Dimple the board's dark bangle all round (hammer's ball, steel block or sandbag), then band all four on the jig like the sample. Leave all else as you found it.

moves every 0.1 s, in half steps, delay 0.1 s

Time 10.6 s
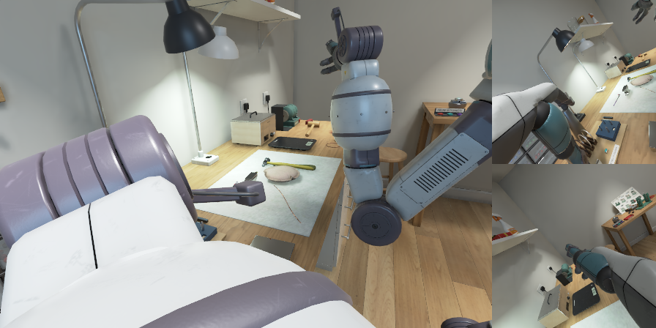C522 R560511483439536571576500565000t584618598i533601629m507606638e583602393 L468552338482586547531550419119t521514652i534370654m509370654e543546196

B481456485
B481456484
B481456484
B482457484
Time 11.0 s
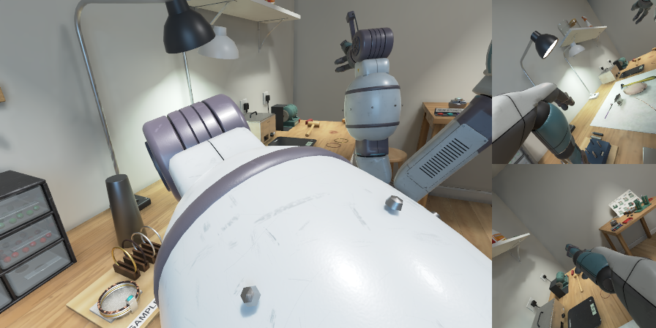C522 R579511502442536573578500562000t584618598i533601629m507606638e597602412 L481552361484586548527550418119t521514652i534370654m509370654e549546216

B482457485
B482457485
B482457485
B482458485
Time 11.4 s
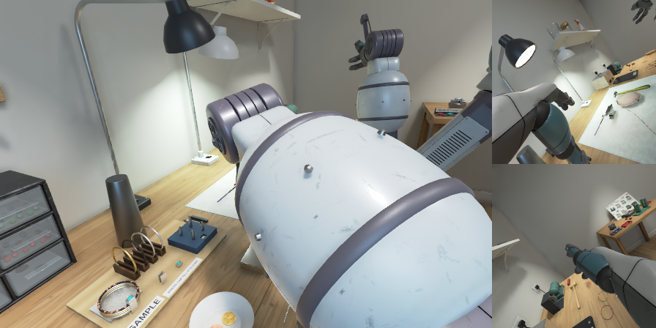C522 R598511520445536576581500559000t584618598i533601629m507606638e613602429 L494553383486586548524550417119t521514652i534370654m509370654e556546236

B482459486
B483460486
B484461486
B484462486
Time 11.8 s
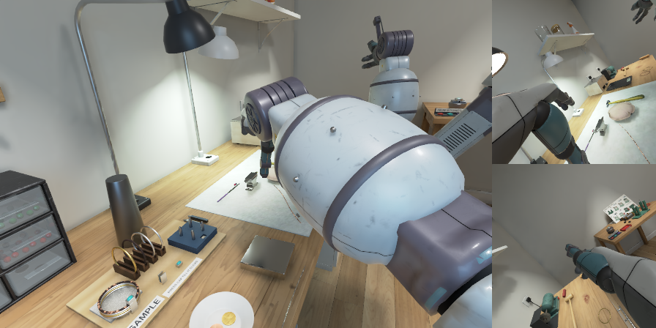C522 R617511536448536578583500555000t584618598i533601629m507606638e628602445 L508552404488586549521550416119t521514652i534370654m509370654e564546255

B484463487
B485464488
B486465488
B486467488
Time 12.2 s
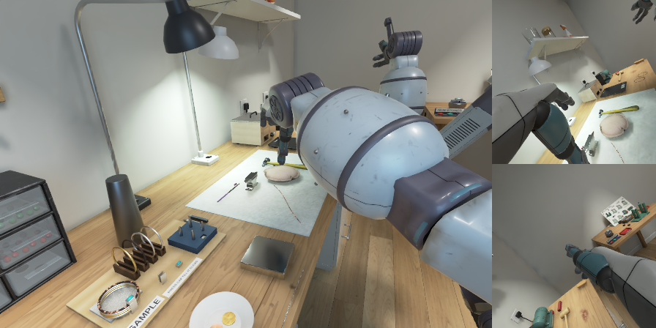C522 R635511551451536579585500552000t584618598i533601629m507606638e643602459 L520552422490586549518550415119t521514652i534370654m509370654e571546271

B487469489
B488471490
B489473491
B489475491
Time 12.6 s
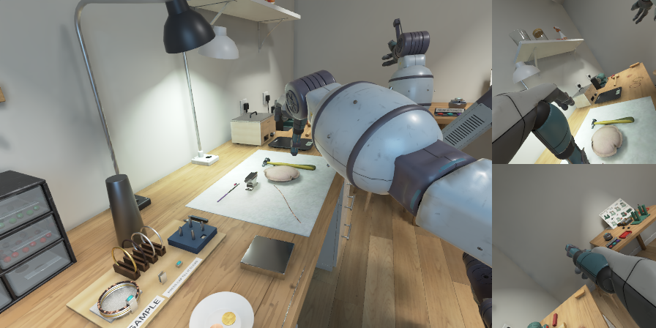C522 R648511561453536581587500550000t584618598i533601629m507606638e655602470 L530552435491586549515550415119t521514652i534370654m509370654e578546285

B490477491
B491478492
B492480493
B493483494
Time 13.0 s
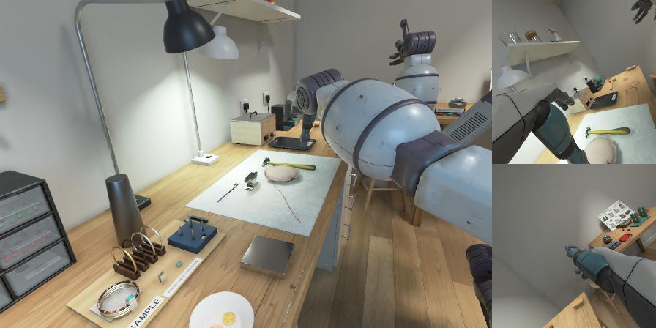C522 R662511570456536582588500548000t584618598i533601629m507606638e665602479 L540552448493586550513550415119t521514652i534370654m509370654e583546295

B494485495
B495488496
B496490497
B496492497
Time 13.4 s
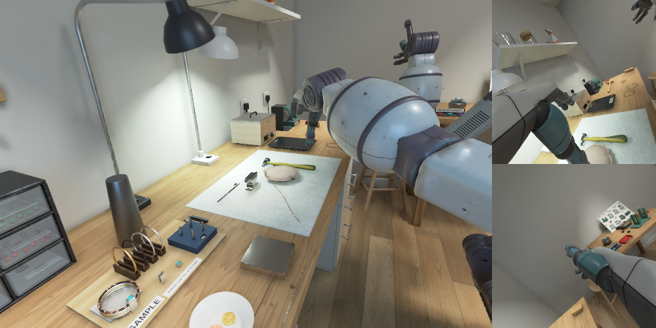C522 R669511575457536583589500547000t584618598i533601629m507606638e671602484 L546552454493586550512550414119t521514652i534370654m509370654e587546301

B497494498
hold
hold
hold
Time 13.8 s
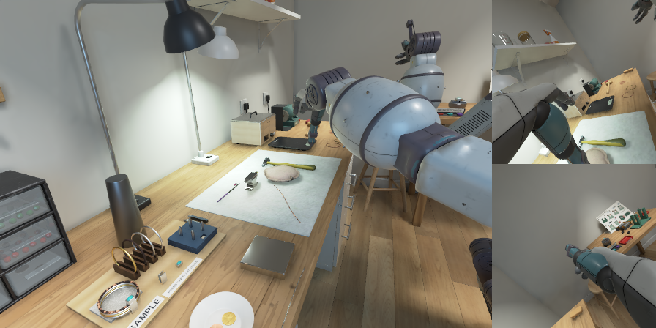C522 R671511577457536583589500546000t584618598i533601629m507606638e674602486 L548552457494586550511550414119t521514652i534370654m509370654e589546304

hold
hold
hold
hold
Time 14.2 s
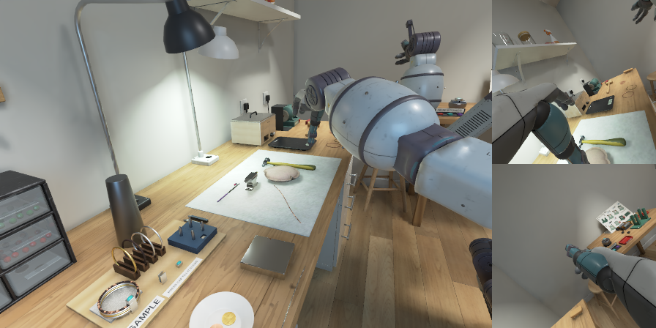C522 R671511576457536583589500546000t584618598i533601629m507606638e674602486 L547552456494586550511550414119t521514652i534370654m509370654e589546304

R500498500
R498496501503500501500
R498492504506502501500e508502509
R499488506507502503500e513504513
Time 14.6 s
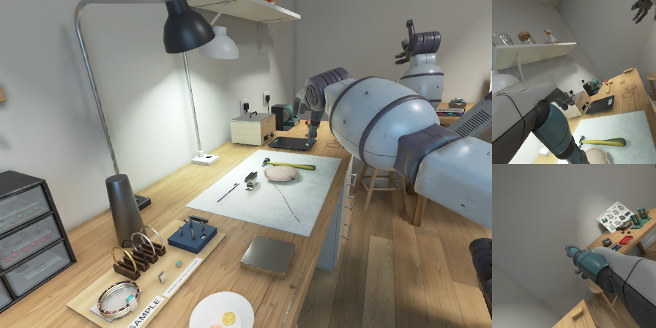C522 R671510576457535583589500546000t584618598i533601629m507606638e674602486 L547552456494586550511550414119t521514652i534370654m509370654e589546304

R499484506509502504500e516500518
R497480507510504505500e518502522
R494478506512504504500e520504525
R494472509515504505500e524502530
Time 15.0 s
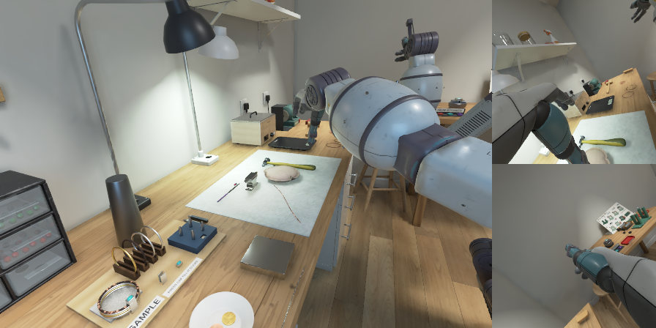C522 R670507577458530586590499544000t584618598i533601629m507606638e677603489 L548552456494586550511550414119t521514652i534370654m509370654e589546304

R491468508518502505500e529504531
R491466508519502507500e534504535
R488464507521502508500e538504538
R485462507523502509500e540502541
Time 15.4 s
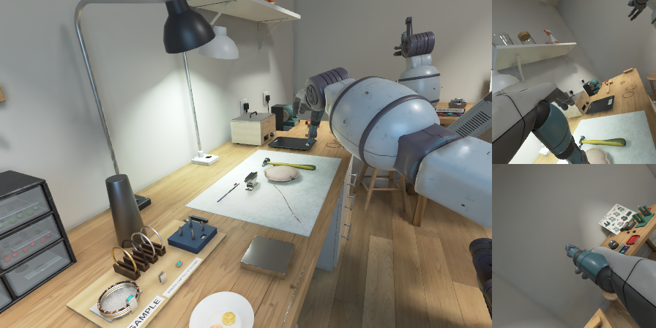C522 R669499579459516590591498542000t584618598i533601629m507606638e682603495 L547552456494586550511550414119t521514652i534370654m509370654e589546304

R482462505525500510500e544502543
R481460503527498509500e548500546
R478460502527498509500e551498548
R474458500528496511500e554494551
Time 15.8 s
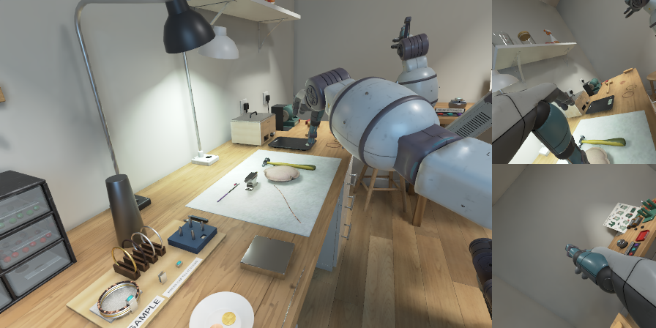C522 R665490580459498591591496541000t584618598i533601629m507606638e691604504 L547553456494586550511550414119t521514652i534370654m509370654e589546304

R469460496530494510500e559492553
R465464494531490509500e565492554
R460466492531488509500e566488556
R458470489531486509500e568484556
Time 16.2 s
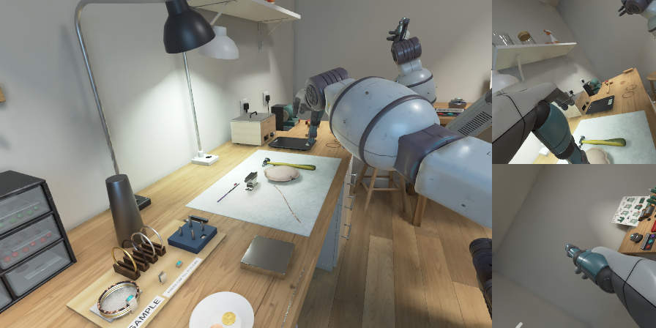C522 R659483579457480588590494543000t584618598i534601629m507606638e702602514 L547552456494586550511550414119t521514652i534370654m509370654e589546304

R455474488531484509500e571480557
R451480486531480509500e574476557
R447488484530476507500e574472557
R446494482529474505500e576468556
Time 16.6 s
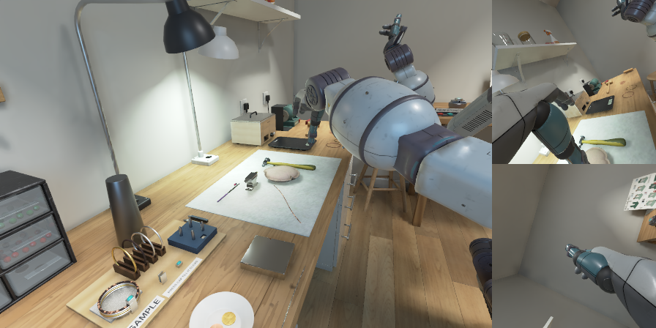C522 R648476576449456574585488552000t584618598i534601629m507606638e715598526 L547552456494586550511550414119t521514652i534370654m509370654e589546304

R446502482528472504500e577462555
R444510483527470502500e579456554
R443520481523468500500e579452554
R443526481521466496500e578446553
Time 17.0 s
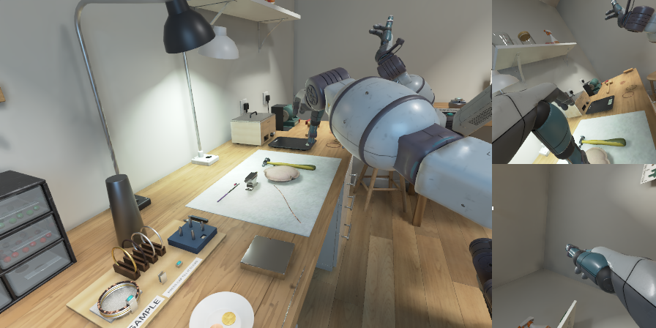C522 R638476572439444556576481562000t584618598i534601629m507606638e730591536 L547552456494586550511550414119t521514652i534370654m509370654e589546304

R443536481519464493500e577442551
R440548479519462488500e578438548
R431562470522462479500e574434546
R416578449531462464500e570430543
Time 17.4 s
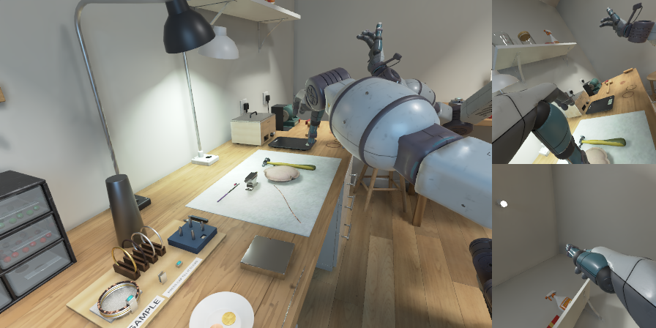C522 R624484566425440528555466576000t584618598i534601629m507606638e744580546 L547552456494586550511550414119t521514652i534370654m509370654e589546304

R403592417545464451500e557436538
R403592391556468446500e537446529
R415582376563472446500e520460521
R429574372565474452500e510468520
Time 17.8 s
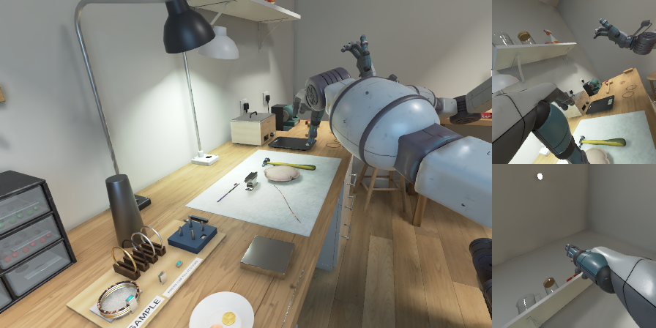C522 R604502547407464494522431569000t584618598i534601629m507606638e754569553 L547552456494586550511550414119t521514652i534370654m509370654e589546304

R444570377563474458500e502472518
R455568387561472462500e497470518
R466570401556472462500e497468518
R474574417549474462500e497466521
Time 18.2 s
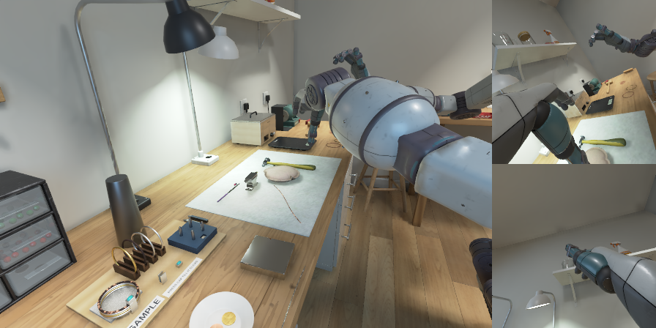C522 R593518522405500470489407534000t584618598i534601629m507606638e755564556 L547552456494586550511550414119t521514652i534370654m509370654e589546304

R482576433544478461500e497464521
R486576452540484458500e495460522
R491574470537488458500e498458523
R497572488532494456500e498456523
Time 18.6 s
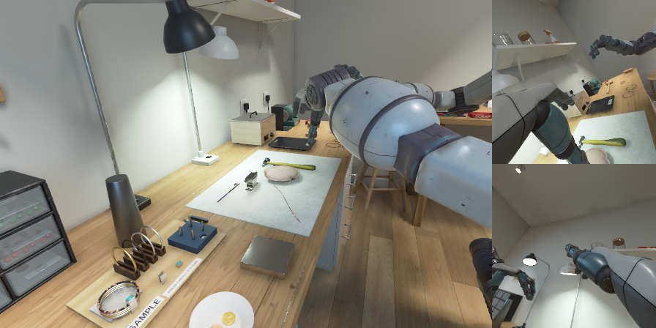C522 R589536510414535463461408504000t584618598i534601629m507606638e754559559 L547552456494586550511550414119t521514652i534370654m509370654e589546304

R500568507527500457500e499456522
R502562522524506459500e499456522
R505552535519510462500e500460519
R506542543514516465500e501464516
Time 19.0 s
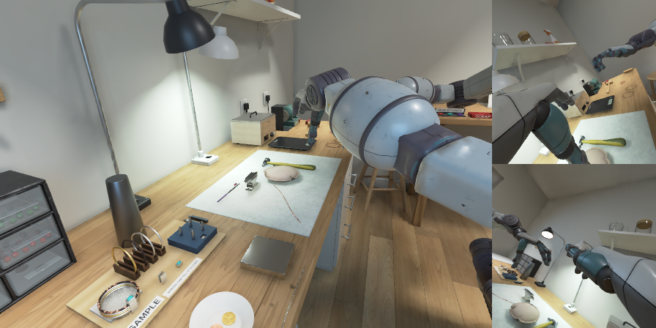C522 R590551512428564473437423489000t584618598i534601629m507606638e754552563 L547552456494586550511550414119t521514652i534370654m509370654e589546304

R507532552511520469500e504466514
R510526557511524472500e505468511
R511518562509526477500e504470510
R511510562507528481500e505474508
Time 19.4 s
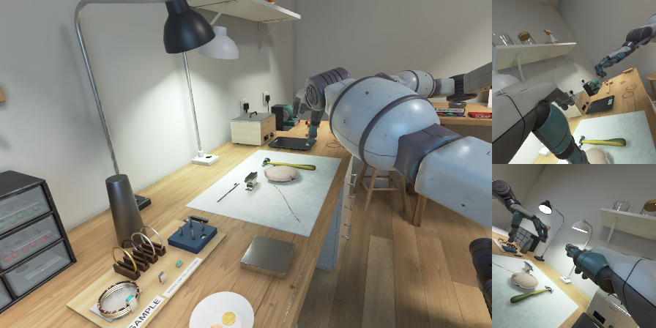C522 R592558524440579487421439495000t584618598i534601629m507606638e754545565 L547552456494586550511550414119t521514652i534370654m509370654e589546304

R511506559507528484500e503476508
R512500556506528487500e504478507
R510496553506526491500e504480507
R509494549504524495500e503482505
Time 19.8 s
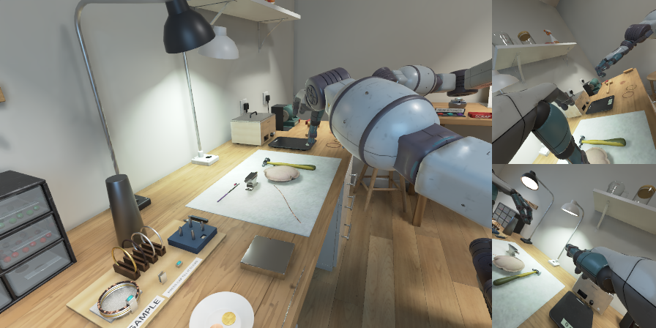C522 R594560535447585500415447507000t584618598i534601629m507606638e755540567 L547552456494586550511550414119t521514652i534370654m509370654e589546304

R509494544504522495500e503486505
R510492539502518496500e501490502
R509492532502514496500e501490502
R506494525502512499500e501492502
